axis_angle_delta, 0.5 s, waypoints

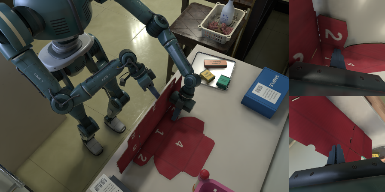R 495 66 917, 61 13 -78, -70 55 -45, 3. L 562 114 739, -1 -55 -84, 99 13 -9, 0. Base. Camera 866 -389 1734, -41 41 -81, 75 66 -4

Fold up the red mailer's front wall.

right position: -8.6 -0.9 -3.0; rotation: -0.29 0.94 -0.17 0.7; gripper: 7.0
left position: -0.4 0.0 -0.9; rotation: 0.71 0.67 0.20 0.5
base: 0.0 -0.1 0.0
